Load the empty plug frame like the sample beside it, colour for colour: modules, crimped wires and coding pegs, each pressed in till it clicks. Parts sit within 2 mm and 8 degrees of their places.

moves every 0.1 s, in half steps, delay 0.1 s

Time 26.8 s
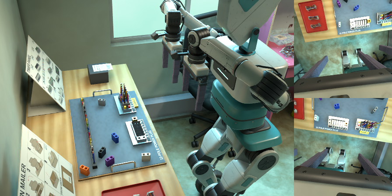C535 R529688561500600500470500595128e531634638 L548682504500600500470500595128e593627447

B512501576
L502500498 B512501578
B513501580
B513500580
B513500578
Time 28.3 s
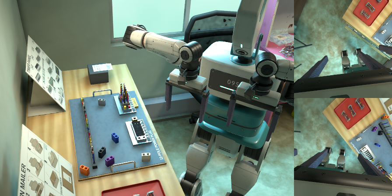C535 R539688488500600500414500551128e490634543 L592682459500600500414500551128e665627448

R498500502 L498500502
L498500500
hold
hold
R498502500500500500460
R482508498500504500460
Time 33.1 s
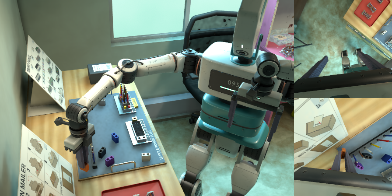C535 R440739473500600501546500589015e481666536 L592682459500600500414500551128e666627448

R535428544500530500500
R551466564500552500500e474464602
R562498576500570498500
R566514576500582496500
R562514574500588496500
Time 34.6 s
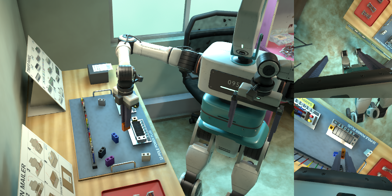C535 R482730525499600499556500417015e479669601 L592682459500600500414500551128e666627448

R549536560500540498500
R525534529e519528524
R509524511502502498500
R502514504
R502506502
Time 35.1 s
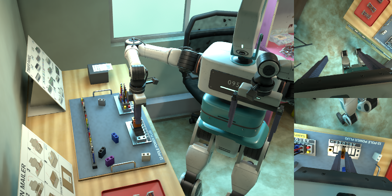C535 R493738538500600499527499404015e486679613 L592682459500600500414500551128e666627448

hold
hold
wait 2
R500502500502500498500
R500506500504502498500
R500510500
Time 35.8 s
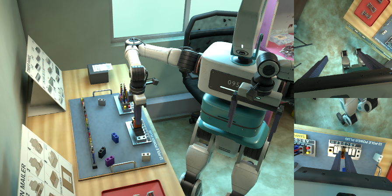C535 R493739539501600500527500404015e486679613 L592682459500600500414500551128e666627448

R500514500
R500518502
R500522500
R500524500
R500524500
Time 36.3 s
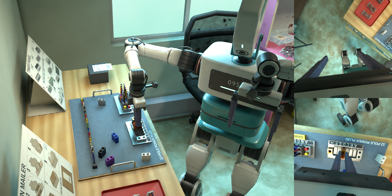C535 R493743539501600501526501404015e485679613 L592681459500600500414500551128e666627448

R500524500
hold
R500510500
R500500500
R500498500
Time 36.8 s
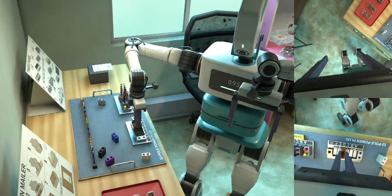C535 R493744539500600501526501404015e486679613 L592682459500600500414500551128e666627448

hold
hold
hold
R500498500500500498510
R500498500500500498508
hold
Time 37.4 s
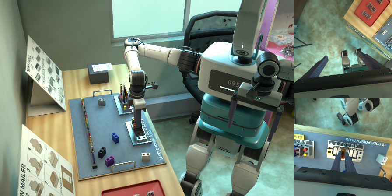C535 R493744539501600501526501404015e486679613 L592681459500600500414500551128e666627448

R500498500500500500500
R500496500
R500486498
R499474494500496500500
R487476474500482500500
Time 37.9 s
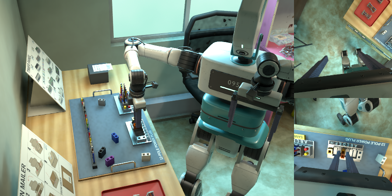C535 R493742539501600501526501404023e485678613 L592682459500600500414500551128e666627448

R471484452500464500500
R463494435500442500500
R458498429498422500528
R460500431498414500500
R463498437498414500500
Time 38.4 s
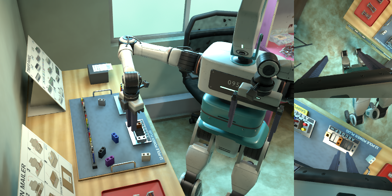C535 R486738525501600502564501423023e478670599 L592682459500600500414500551128e666627448

R467498440498414500500
R467500442498412500500
R467500442498412500500e491480443
R465498440498412502500e493480441
R461498435498412502500e495484439
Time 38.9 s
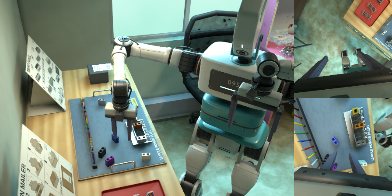C535 R476738509501600501600499495051e474663582 L592682459500600500414500551128e666627448

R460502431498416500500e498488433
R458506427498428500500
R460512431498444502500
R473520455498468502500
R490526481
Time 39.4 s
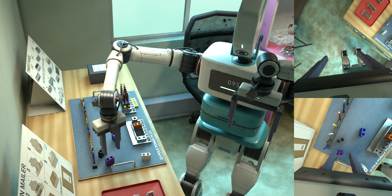C535 R465739490500600500579499561051e474661563 L592682459500600500414500551128e666627448

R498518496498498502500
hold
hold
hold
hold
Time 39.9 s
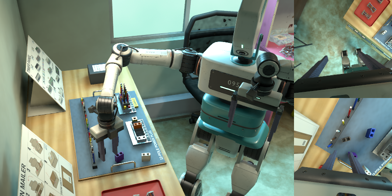C535 R464743487500600500576501565051e474662561 L592682459500600500414500551128e666627448

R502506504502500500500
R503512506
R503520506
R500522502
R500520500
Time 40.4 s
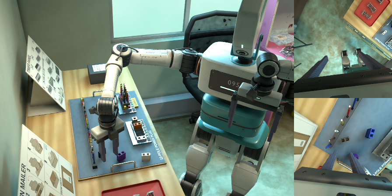C535 R465745488500600500576500565051e474663561 L592682459500600500414500551128e666627448

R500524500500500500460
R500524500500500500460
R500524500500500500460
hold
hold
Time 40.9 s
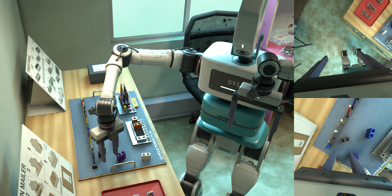C535 R465746488501600501576498565051e474663560 L593682459500600500414500551128e666627448

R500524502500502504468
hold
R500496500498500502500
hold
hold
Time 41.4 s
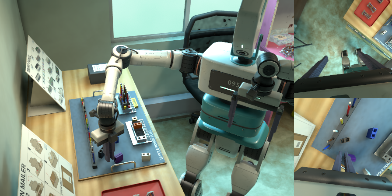C535 R465749488500600501576500565005e474664561 L592681459500600500414500551128e666627448

R500498500
R505486511500502500500
R513472528500506500500
R531466564500514500500
R545466596500520500500e502494601
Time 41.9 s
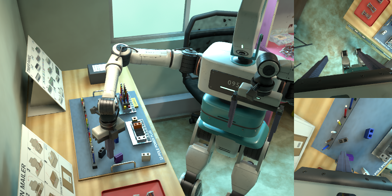C535 R466745491500600500578500563000e474663564 L592682459500600500414500551128e666627448

R553466613500526498500
R559466618502530498500
R559468620502532498500
R559468620502530498500
R557472617502526498500
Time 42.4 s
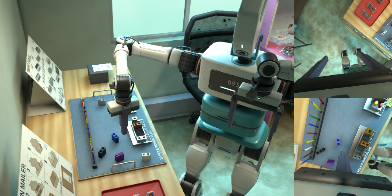C535 R481735524500600499592501540000e480671602 L592682459500600500414500551128e666627448

R552482609502522498500
R536498575502514498500
R519512541
R510514519
R505508511
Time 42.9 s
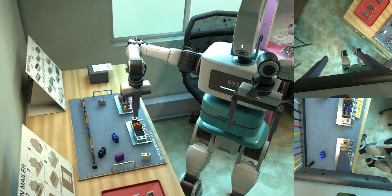C535 R491733543500600499596501527000e489681618 L592681459500600500414500551128e666627448

hold
R500502502
hold
hold
hold
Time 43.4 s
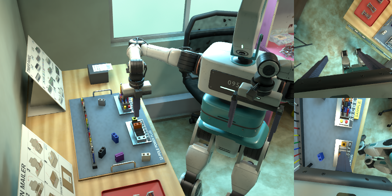C535 R491734545500600500596500527000e490682619 L592682459500600500414500551128e666627448

R500486498502500500531
R499474494502498500500
R489480473502486496500
R482492450503472490500
R479502439506456485500
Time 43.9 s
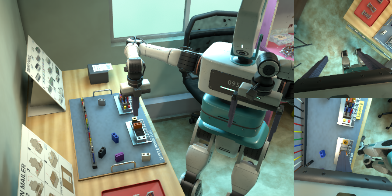C535 R489730539503600502593496537019e484676611 L592681459500600500414500551128e666627448

R481506441504446482500
R482506446502442480500e472458432
R484506450500442480500
R483506452498442480500
R487508456499442478500
